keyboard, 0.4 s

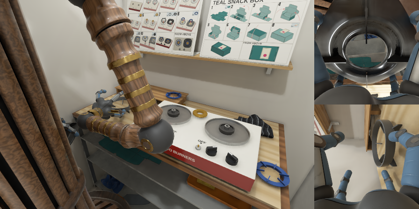R -279 449 893, 20 13 97, -71 70 5, 150, tips 0 -85 179, 84 0 179, 0 84 179, -84 0 179. L -562 556 665, 12 98 13, -99 12 -5, 195, tips 0 126 167, 127 0 167, 0 -127 167, -127 0 167. Base. Camera 1362, -1 47 88, 100 1 0

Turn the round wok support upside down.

R> a8 f7 w15 e7
